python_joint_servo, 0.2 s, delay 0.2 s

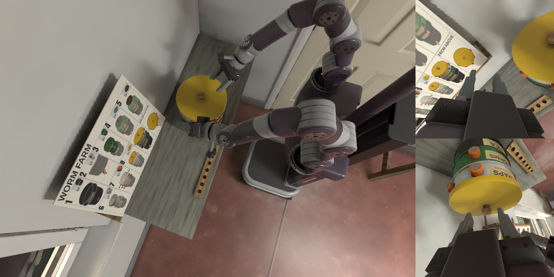R joints -14 17 13 113 87 19 68, 503 -6 377, 46 45 -76, -71 71 -2, 56. L joints 14 2 29 111 -48 -24 -21, 549 241 436, 83 -11 -54, -51 -52 -68, 40. Torso joints 806. Base. Camera 338 520 1310, 12 -28 -95, -94 -34 -2
right.servo_j([-0.239, 0.297, 0.224, 1.967, 1.511, 0.334, 1.189])
right.gripper.move(0.056)
left.servo_j([0.244, 0.031, 0.502, 1.935, -0.839, -0.423, -0.363])
left.gripper.move(0.040)
torso.move(0.806)
base.move(0.000, 0.000, 0.000)

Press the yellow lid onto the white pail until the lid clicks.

right.servo_j([-0.007, 0.010, 0.390, 2.212, 1.594, 0.460, 0.887])
left.servo_j([0.243, 0.030, 0.503, 1.933, -0.834, -0.422, -0.367])
